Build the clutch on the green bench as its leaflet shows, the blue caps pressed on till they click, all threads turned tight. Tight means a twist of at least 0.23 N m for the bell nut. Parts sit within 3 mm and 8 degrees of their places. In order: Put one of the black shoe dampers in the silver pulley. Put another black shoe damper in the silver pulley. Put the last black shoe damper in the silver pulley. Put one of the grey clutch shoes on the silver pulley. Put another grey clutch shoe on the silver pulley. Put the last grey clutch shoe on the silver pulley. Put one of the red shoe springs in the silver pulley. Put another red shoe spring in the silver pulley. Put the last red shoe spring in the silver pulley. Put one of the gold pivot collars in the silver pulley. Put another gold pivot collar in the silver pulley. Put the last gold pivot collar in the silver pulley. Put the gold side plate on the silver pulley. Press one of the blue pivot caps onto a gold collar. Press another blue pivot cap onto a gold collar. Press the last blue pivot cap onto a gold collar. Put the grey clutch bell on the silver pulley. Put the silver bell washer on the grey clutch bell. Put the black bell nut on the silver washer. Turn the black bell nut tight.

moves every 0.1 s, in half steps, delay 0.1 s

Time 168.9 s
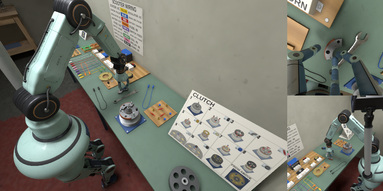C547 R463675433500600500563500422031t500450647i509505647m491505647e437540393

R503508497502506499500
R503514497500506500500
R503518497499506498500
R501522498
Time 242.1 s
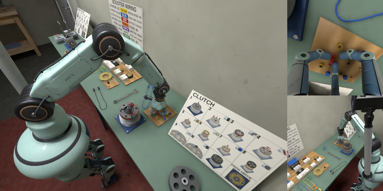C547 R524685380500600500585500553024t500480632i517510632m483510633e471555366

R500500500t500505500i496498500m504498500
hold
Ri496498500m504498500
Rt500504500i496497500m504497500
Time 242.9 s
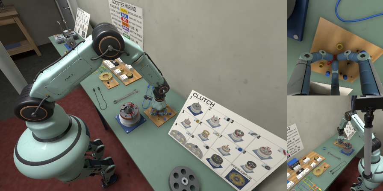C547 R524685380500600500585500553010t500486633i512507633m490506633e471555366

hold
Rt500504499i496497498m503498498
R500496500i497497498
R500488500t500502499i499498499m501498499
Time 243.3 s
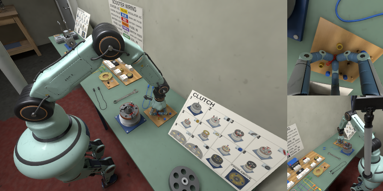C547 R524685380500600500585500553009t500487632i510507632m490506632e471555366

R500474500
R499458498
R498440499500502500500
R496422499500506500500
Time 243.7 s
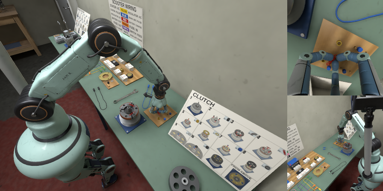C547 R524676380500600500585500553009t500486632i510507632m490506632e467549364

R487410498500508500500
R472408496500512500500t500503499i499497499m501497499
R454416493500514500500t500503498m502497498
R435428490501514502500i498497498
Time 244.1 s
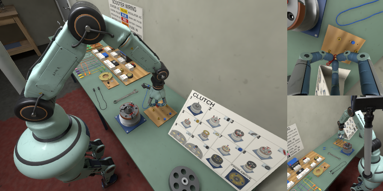C547 R518657379501600500589499545009t500486632i510506632m490506632e455535361

R421448488501514502500
R411464487499514502500
R404476486499514502500
R402482485501512502500
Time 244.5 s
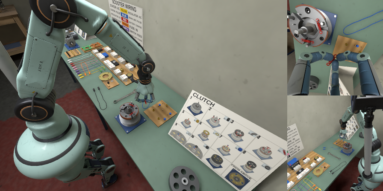C547 R499648376501600500593499536009t500486632i510506632m490506632e440523357

R404486484501512502500
R406488484499512502500
R417502487499512502500
R433520491500512500500
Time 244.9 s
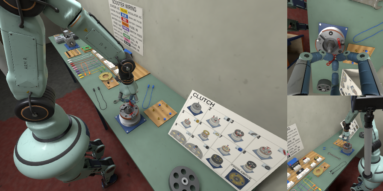C547 R478646373501600500596499527008t500487632i510506632m490506632e426516354

R454536493500510500500i500498499m501497499
R474548495501508502500t500502499m500497499
R489544499501508502500
R496530501i500498500
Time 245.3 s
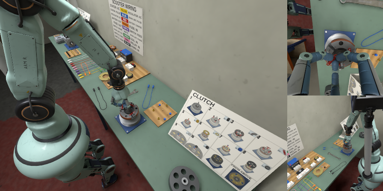C547 R471655372500600500598499520009t500486632i510506632m490506632e429517356

R498516501
R499506498
hold
R500500500
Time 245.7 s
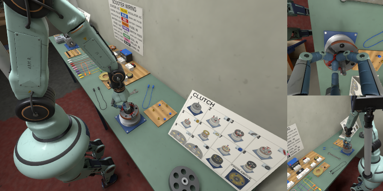C547 R471657372500600500598499520009t500486632i510506632m490506632e431518356

hold
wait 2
R501504502496498499500
R499508504494494500500
R499508504494494500500
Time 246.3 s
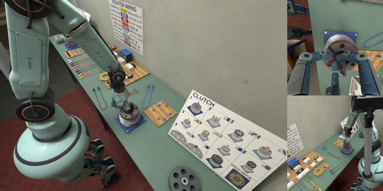C547 R471658372501600498598500522009t500486632i510506632m490506632e432519357

R499508502494494500500
R497508503494494500500
R497508505496494499500
R501508502498496499500
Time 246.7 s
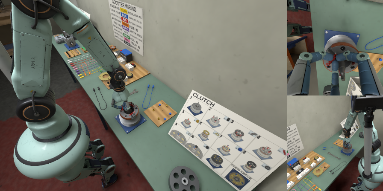C547 R471659373501600494597501526009t500486632i510506632m490506632e433520360

R500508500
R500508500
R500506500
R502504499
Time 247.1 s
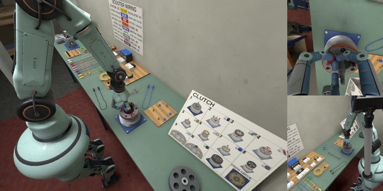C547 R471661373501600493596500527009t500486632i510506632m490506632e434521360

R499502498
R499502498507500502500
R499502498513500502500
R499502498515500502500
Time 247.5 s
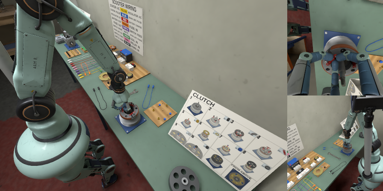C547 R471661373500600498596500527009t500486632i510506632m490506632e435521359

R500502500515500502500
R500502500511500501500
hold
hold
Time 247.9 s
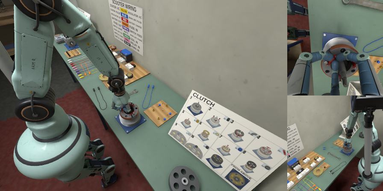C547 R471662373500600506596499527009t500486632i510506632m490506632e435520357

hold
Rt500501499i500499499m500499499
Rt500499500i500499500m501500500
Rt500498500i502501500m498501500
Rt500496500i504502500m496502500
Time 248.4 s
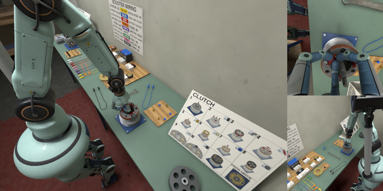C547 R471662373500600506596499527010t500485632i510506632m490506632e435520357

Rt500496500i505503500m495502500
Rm495502500
Rt500499500i503502500m497502500
hold
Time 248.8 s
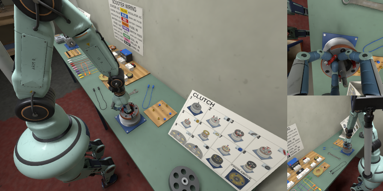C547 R471662373500600506596499527019t500481632i515508632m485508632e435520358

hold
hold
R500494500
R500486500
R502472499
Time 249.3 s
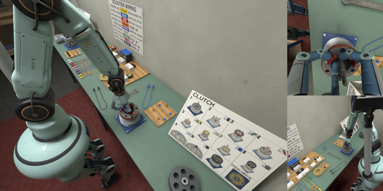C547 R471660373500600506596499526021t500481632i516509632m484509632e434520357

R504456501
R511442503498500501500
R523438508
R539448513498500499500
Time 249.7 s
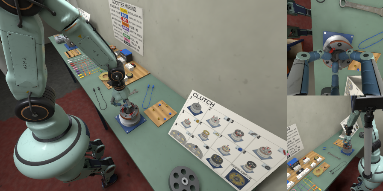C547 R474648373500600505596499527021t500481632i516509632m484509632e425515353

R557474517496500499500
R573500522
R585522527
R591536527498498501500
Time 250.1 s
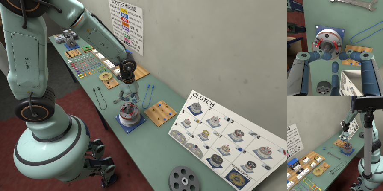C547 R489647378500600503596499527021t500481632i516509632m484509632e434520357

R589544526
R587550527499500498500
R585558525
R573568522498500499500
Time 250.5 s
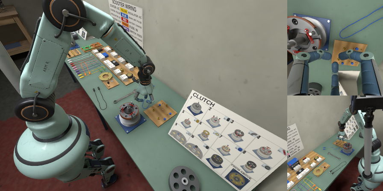C547 R508658383499600501596501527021t500481632i516509632m484509632e452532363

R558578519
R539578512
R520568505499500496500
R509552502
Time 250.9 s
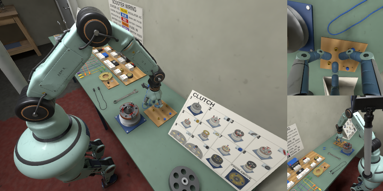C547 R517674386499600499596501527021t500481632i516509632m484509632e464546368

R502534501
R500520500
hold
hold
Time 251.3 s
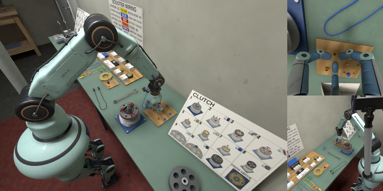C547 R518679386500600499596500527021t500481632i516509632m484509632e466549368

hold
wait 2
R500506500
R500514500
R501520502
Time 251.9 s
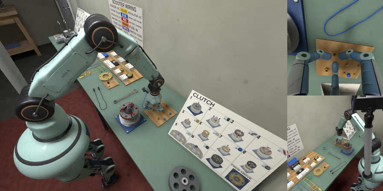C547 R518681386500600500596500527021t500481632i516509632m484509632e466550369

R501524502
R500520500
R499516498
R500508500
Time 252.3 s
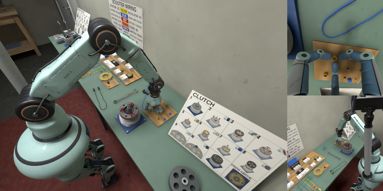C547 R518685386500600500596500527021t500481632i516509632m484509632e468553369

R500502500
hold
R500500500
Rt500505500i496498500m504498500
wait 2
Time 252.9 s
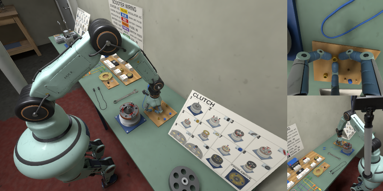C547 R518685386500600500596500527017t500484632i515508632m486509632e468553370

Rt500504500i496498500m504497500
Ri496498500m504497500
Rt500499500i500499500m500499500
Rt500501498i497498497m503498497
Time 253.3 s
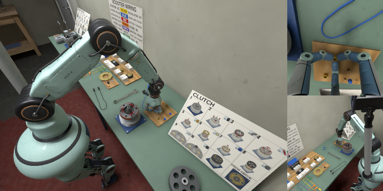C547 R518685386500600500596500527011t500487633i512507633m488506633e468553370

Rt500504497i494496495m506497495
Rt500506496i491496494m509496494
Ri492496495m508496495
hold
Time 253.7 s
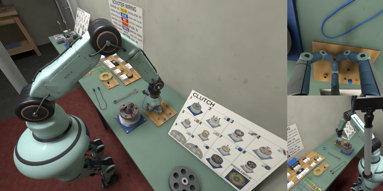C547 R518685386500600500596500527009t500487631i511506632m490506632e468553370

R500492500
R500482500
R498464499
R494448500
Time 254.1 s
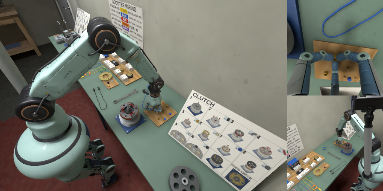C547 R517681386500600500596500527009t500488631i511506632m490506632e466550369

R485430498501500502500
R470422496
R450422494
R431430491
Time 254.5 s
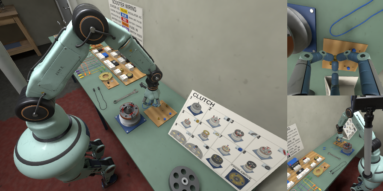C547 R511665385500600500596500527009t500488631i511506632m490506632e456537366

R418446491
R412462490
R416474489501502502500
R426482490
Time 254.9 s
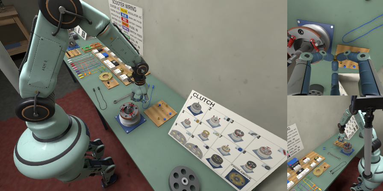C547 R492655383500600500596500527009t500488631i511506632m490506632e442525362

R444490494
R462498497
R479506500
R492512500
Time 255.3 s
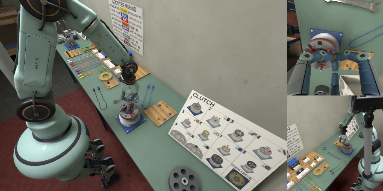C547 R483655382500600501596500527009t500488631i511506632m490506632e436522361

hold
hold
R500500500
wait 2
R501502498
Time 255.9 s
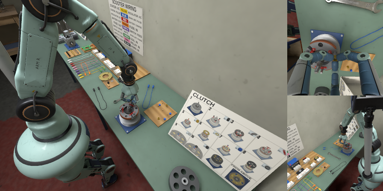C547 R483656383499600500596500527009t500488631i511506632m490506632e437522361

R501504496
R499508498
R500510500
R500510500
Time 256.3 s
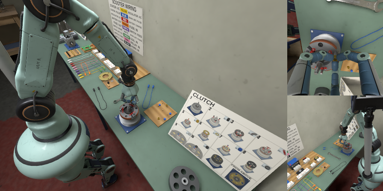C547 R483657382499600500596500527009t500488631i511506632m490506632e438523361

R500508500
R500508500
R500510500
R500508500
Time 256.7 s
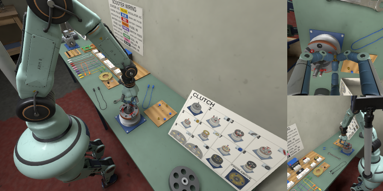C547 R483659382499600500596501527009t500488631i511506632m490506632e440524362

hold
hold
Rt500503498i494496496m505497496
Rt500501500i498499499m502499499
Rt500499500i501501500m499501500
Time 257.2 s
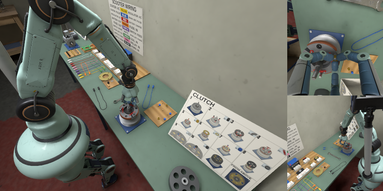C547 R483660382499600500596500527009t500487631i511506632m489506632e440524362

Rt500497500i503502500m497502500
Rt500496500i503502500m497502500
Rt500497500
Rt500498500i502501500m498501500
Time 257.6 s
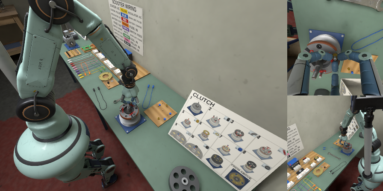C547 R483660382499600500596500527016t500483632i514508632m486508632e440524362

Rt500499500m498501500
Rt500499501
Rt500499501i501501501m499501501
R500498500
R500492500
R500482500
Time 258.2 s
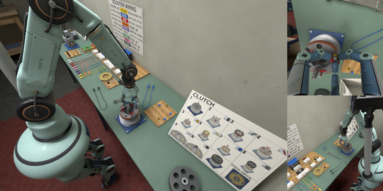C547 R483659382499600500596500527020t500482633i516509633m484509633e439524362

R504468499
R511460495
R526468490
R542486488
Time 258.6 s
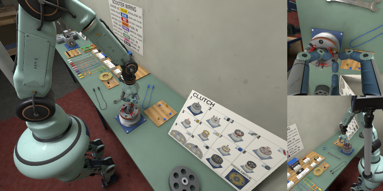C547 R486652381500600501596500527020t500482633i516509633m484509633e436521359

R559508483
R573524479
R583532476499500498500
R588536474
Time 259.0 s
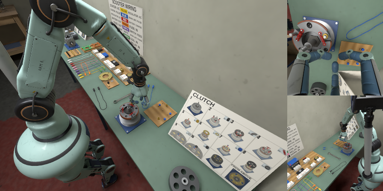C547 R501656376499600500596501526020t500482633i516509633m484509633e447527359

R590538474
R588542474
R573552479
R556564484
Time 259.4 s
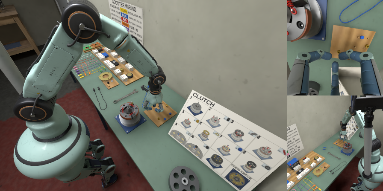C547 R519665371499600500596501527020t500482633i516509633m484509633e461539359

R536564489
R517556495
R506538498
R500522500
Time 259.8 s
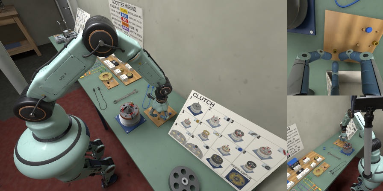C547 R525677369499600500596500526020t500482633i516509633m484509633e469549359

R500512500
hold
hold
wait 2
R498506501
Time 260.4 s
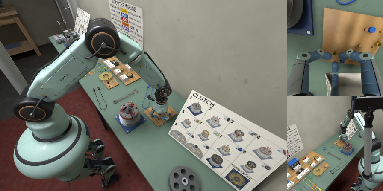C547 R525679369500600500596500526020t500482633i516509633m484509633e469549359

R499516502
R501522502
R502524499500502500500
R500522500
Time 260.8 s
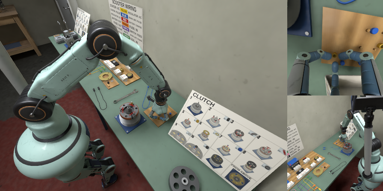C547 R525682369500600500596500526020t500482633i516509633m484509633e471552360

R500518500
hold
hold
hold
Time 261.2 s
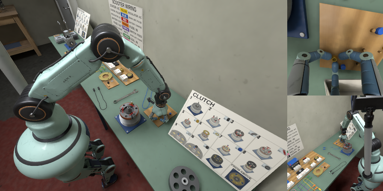C547 R525685369500600500597500526020t500482633i516509633m484509633e472554360

Rt500505500i496497500m504497500
hold
Rt500505500i495497500m504497500
Rt500504500i495497500m505497500
Rt500500499i499500499m501500499
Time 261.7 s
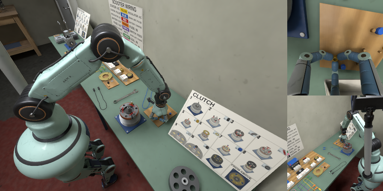C547 R525685369500600500597500526011t500487633i512507633m488507633e472554360

Rt500502498i496498497m504498497
R500502500t500504496i493496494m507496494
Rt500506496i491495493m509495493
hold
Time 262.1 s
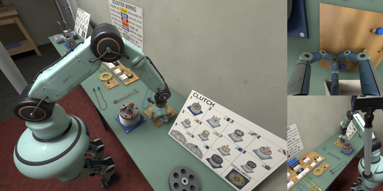C547 R525685369500600500597500526009t500487632i511506632m489506632e472554360

Ri493496495
R500496500
R500488500
R500474500
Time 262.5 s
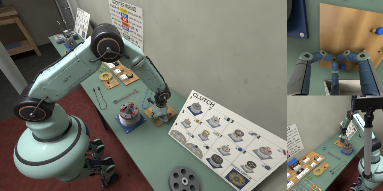C547 R525685369500600500597500526009t500487632i510506632m489506632e472553360

R498456501
R496436499
R487420500
R473414500
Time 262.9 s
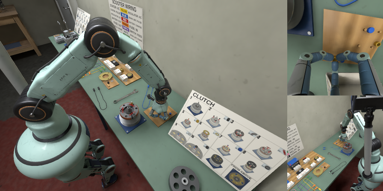C547 R524673369500600500597500526009t500487632i510506632m489506632e465544358

R456416500
R439424499
R422438498
R412454497
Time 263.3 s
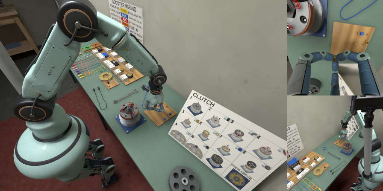C547 R513656369501600500597499526009t500487632i510506632m489506632e451529356

R405466497
R401474498
R401476498
R401478498
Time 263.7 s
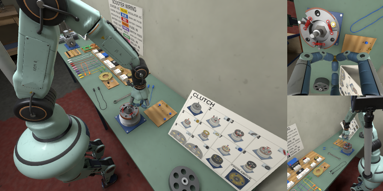C547 R492648369501600500597499526009t500487632i510506632m489506632e434519354

R406482498i493495495m507495495
R418494499
R435514498
R454532499
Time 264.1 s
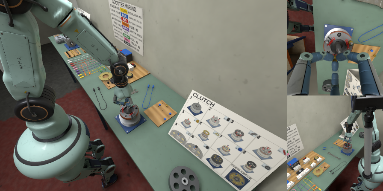C547 R472646368501600500597499526009t500487632i510505632m489506632e422514352

R475544499498500501500
R487544500
R494532500
R498516501
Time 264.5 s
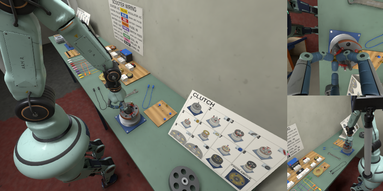C547 R467655368501600499597500526009t500487632i510505632m489506632e427516354

R500506500
hold
hold
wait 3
R502502501
